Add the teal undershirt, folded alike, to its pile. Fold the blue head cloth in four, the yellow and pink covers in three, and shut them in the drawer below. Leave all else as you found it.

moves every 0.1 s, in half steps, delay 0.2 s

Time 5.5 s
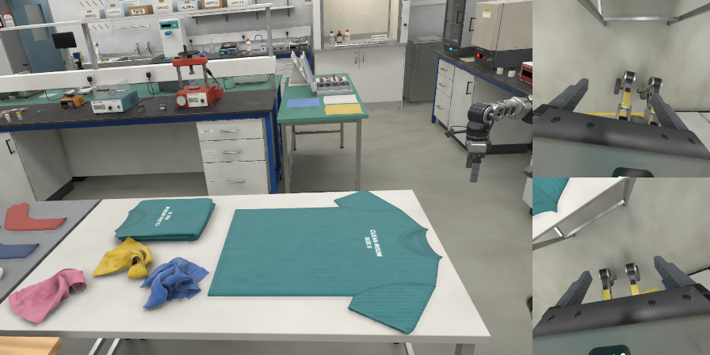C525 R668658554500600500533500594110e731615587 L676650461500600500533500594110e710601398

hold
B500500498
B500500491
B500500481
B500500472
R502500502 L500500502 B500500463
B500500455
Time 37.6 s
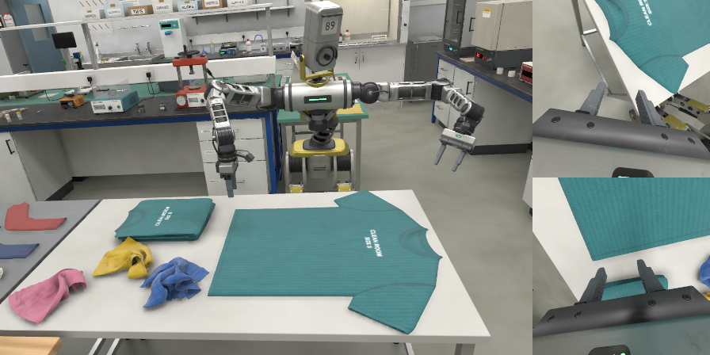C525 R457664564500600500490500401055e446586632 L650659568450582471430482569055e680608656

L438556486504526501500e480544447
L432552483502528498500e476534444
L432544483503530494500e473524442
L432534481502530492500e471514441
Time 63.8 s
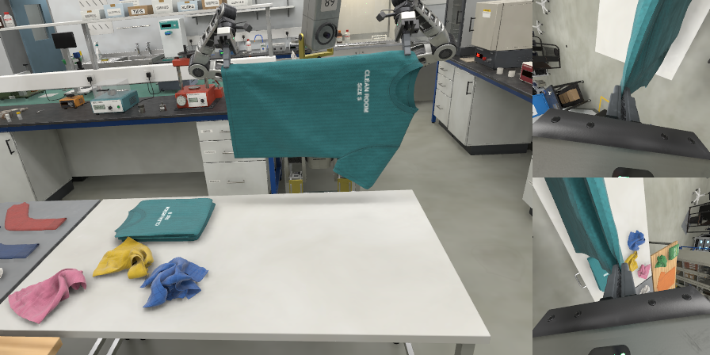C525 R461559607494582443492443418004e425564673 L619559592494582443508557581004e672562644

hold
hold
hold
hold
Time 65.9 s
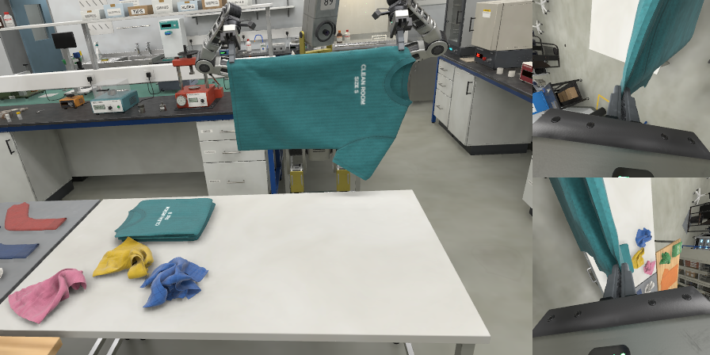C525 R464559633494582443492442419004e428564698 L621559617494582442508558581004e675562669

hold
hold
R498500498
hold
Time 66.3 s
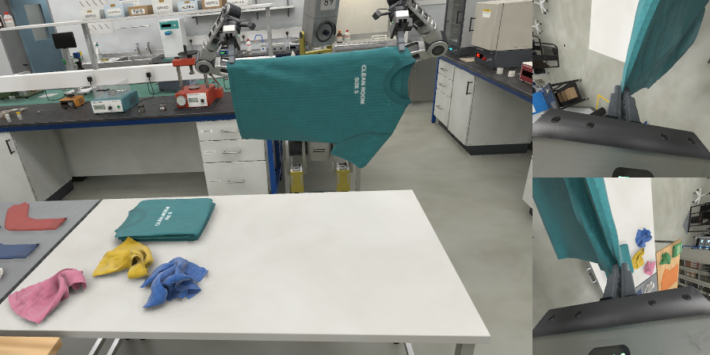C525 R464559632494582443492443419004e428564698 L621559616494582443508558581004e674562668

hold
hold
R500500500 L500500500
hold
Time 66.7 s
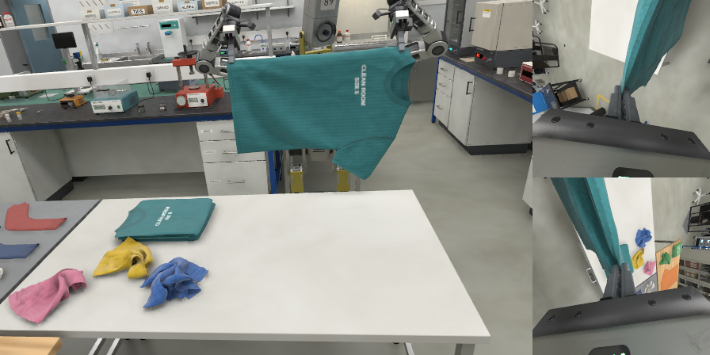C525 R464559632494582443492443419004e428564698 L621559616494582443508558581004e675562668

hold
hold
hold
hold
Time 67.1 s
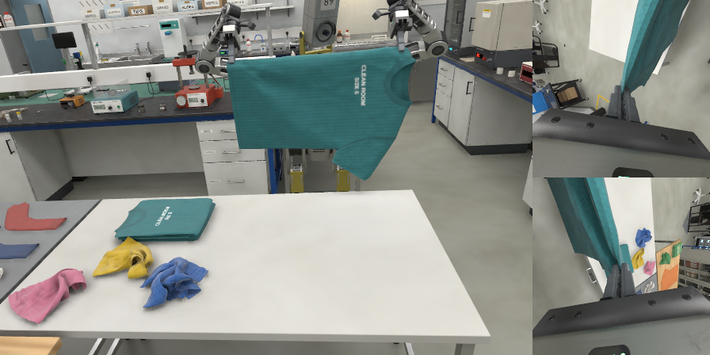C525 R464559632494582443492443419004e428564698 L621560616494582443508558581004e675562668

hold
R499514504502500500500 L502514502502500500500
R499530506504500499500 L501530506504500499500
R500548508506500499500 L500548510506500499500
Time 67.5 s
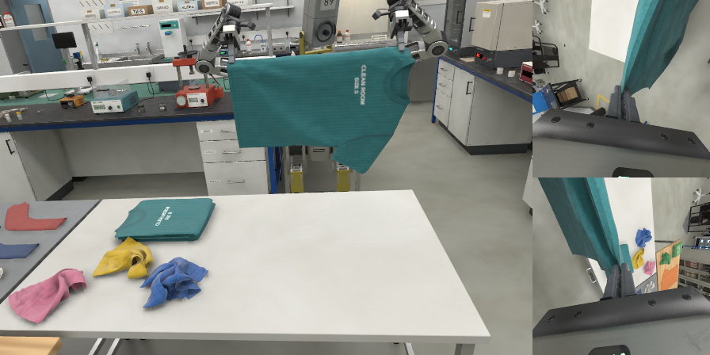C525 R464559632494582443492443419004e428564698 L621560616494582443508557581004e675562668

R500560512508500500500 L500560512508500500500
R499566514510500500500 L502566513510500500500
R499568514511500498500 L502566513511500498500
R500566512511500498500 L502566513511500498500
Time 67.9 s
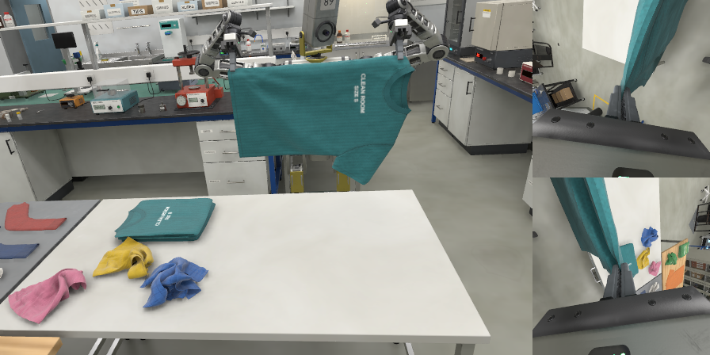C525 R464569634495584447492446416004e426569700 L621569618494584447508554584004e677567670

R500564512510500500500 L501564515510500500500
R500560512508500500500 L502558513508500500500
R500552512508500500500 L502552511508500500500
R500538508506500499500 L500540508506500499500
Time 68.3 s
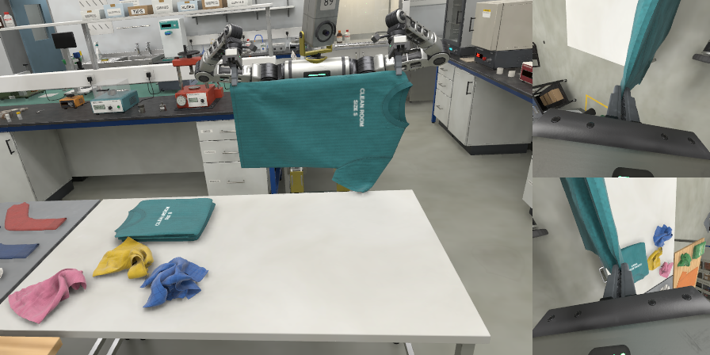C525 R464583636495588453491453412004e425576704 L622583621495588454509547588004e679573673

R501526506504500499500 L501526506504500499500
R499514504 L502512502
hold
hold
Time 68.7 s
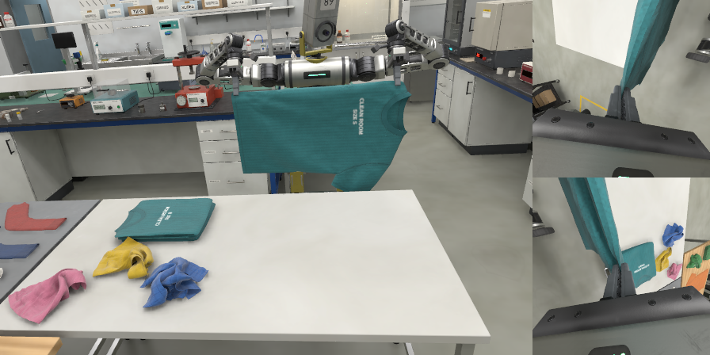C525 R464592638496590458491457410004e424579707 L622592623496590458509543590004e680577675

hold
hold
hold
hold
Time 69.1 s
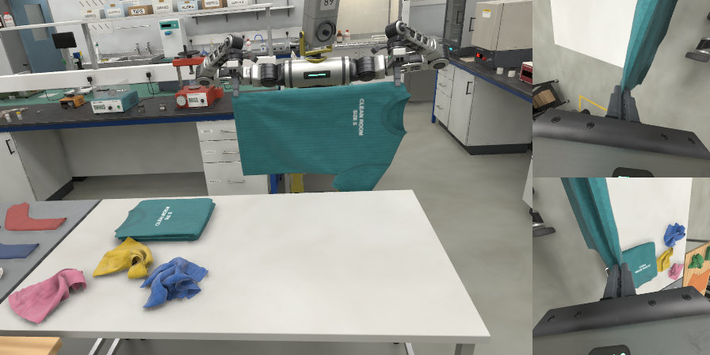C525 R464593639496591458491458410004e424580707 L622593623496591458509542590004e680577675

hold
hold
hold
hold
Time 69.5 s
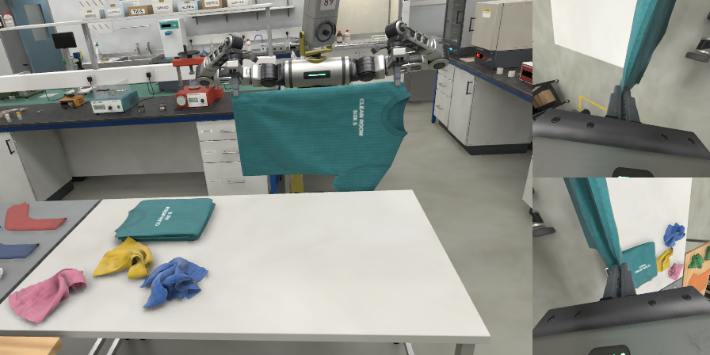C525 R464593638496591458491458410004e424580707 L622593623496591458509542590004e680577675

hold
hold
hold
hold
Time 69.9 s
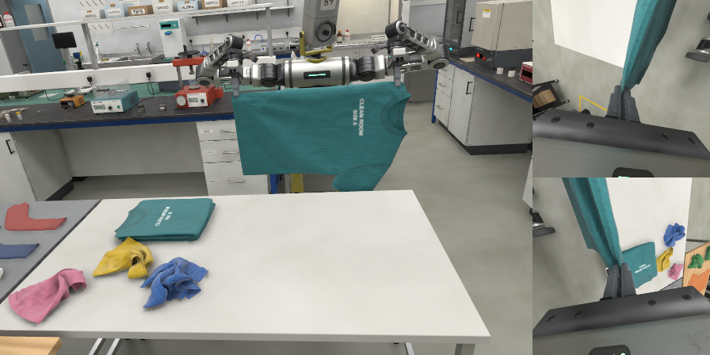C525 R464593638496591458491458410004e424580707 L622593623496591458509542590004e680577675

hold
hold
hold
hold
hold
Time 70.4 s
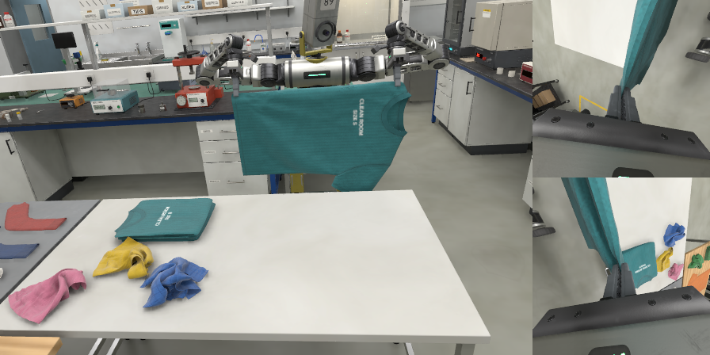C525 R464593638496591458491458410004e424580707 L622593623496591458509542590004e680577675

hold
hold
hold
hold
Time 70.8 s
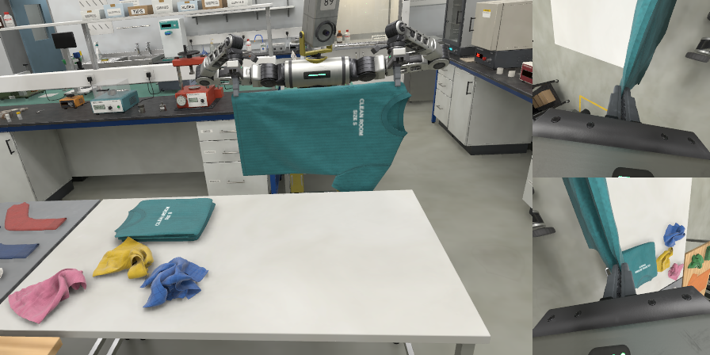C525 R464593638496591458491458410004e424580707 L622593623496591458509542590004e680577675

B505500500
B516500500
L500502498 B532500501
B546500502
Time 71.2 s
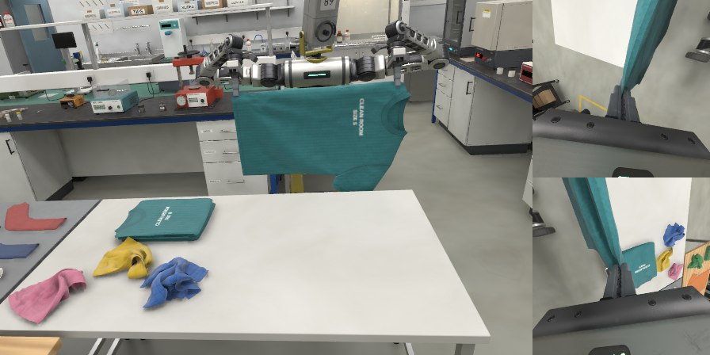C525 R464593638496590458491457410004e424580707 L622592622496590458509543590004e680577675

B554500502
B557500502
B555500501
B547500501
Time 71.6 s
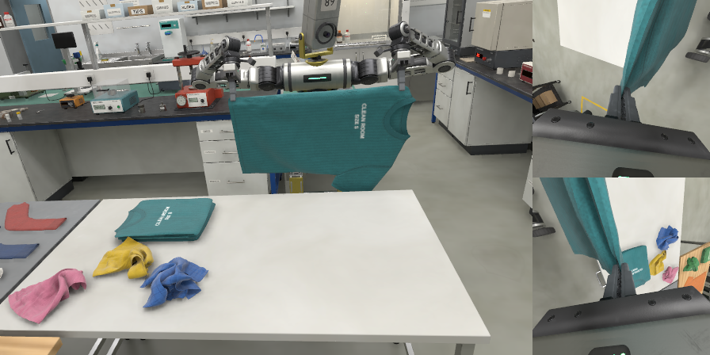C525 R462593617496591458491458410004e422580689 L620593602496591458509542590004e679577658

B535500501
B520500501
hold
hold
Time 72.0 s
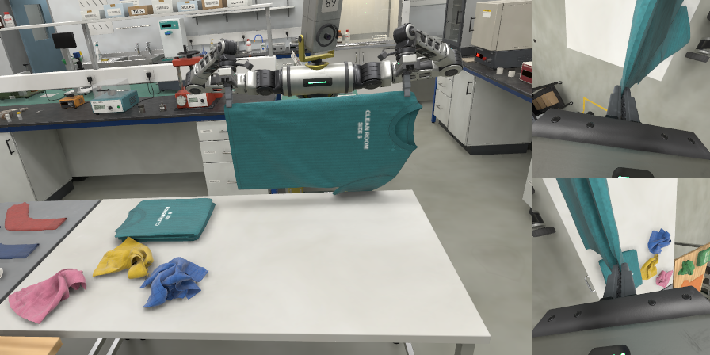C525 R460593597497591458491458410004e420580668 L618593583496591458508542590004e676577638

hold
hold
hold
hold
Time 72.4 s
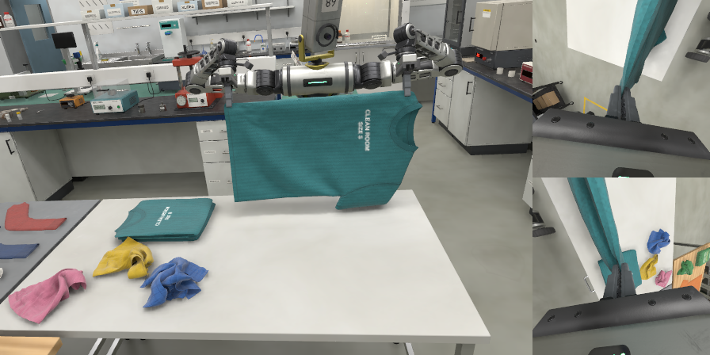C525 R460593598497591458492458410004e420580667 L618593584496591458508542590004e676577637

hold
hold
hold
R500500500 L500500500
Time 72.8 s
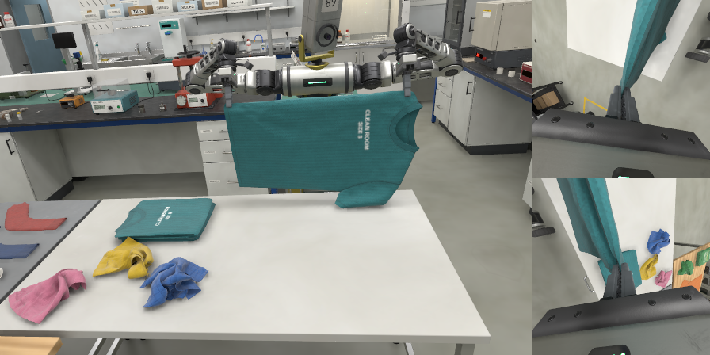C525 R460593598497591458492458410004e420580666 L618593583496591458508542590004e676577637

hold
hold
hold
hold
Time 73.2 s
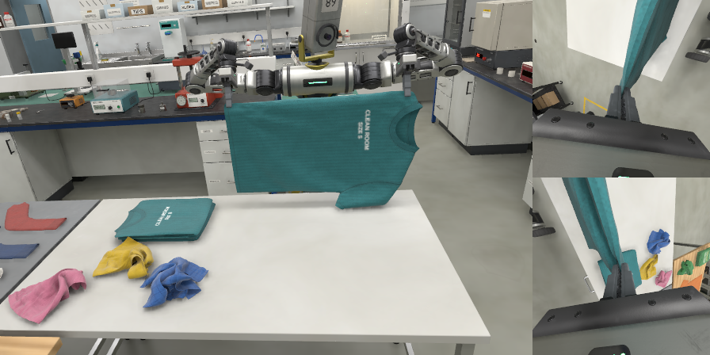C525 R460593598497591458492458410004e420580666 L618593583496591458508542590004e676577636

R499506494 L500506492
R497514483502500500500 L500514482502500500500
R495522473504500501500 L497522471504500499500
R496528467504500499500 L497528465504500499500
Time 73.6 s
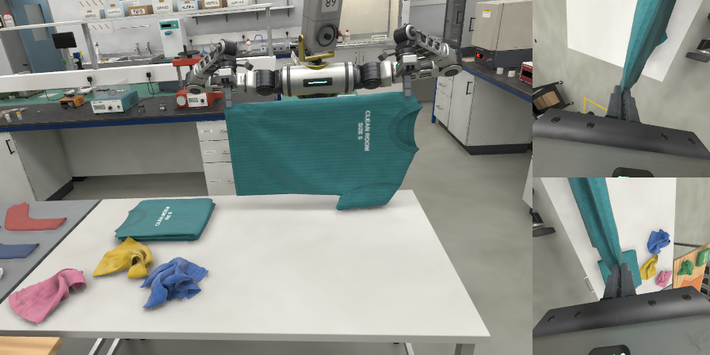C525 R460594597497591458492458410004e420580666 L618594582496591458508542590004e676577636

R495532464504500499500 L495532460504500499500
R495532464504502501500 L495532460
R495532462504502501500 L497532461504500501500
R497532463 L497532463504500499500
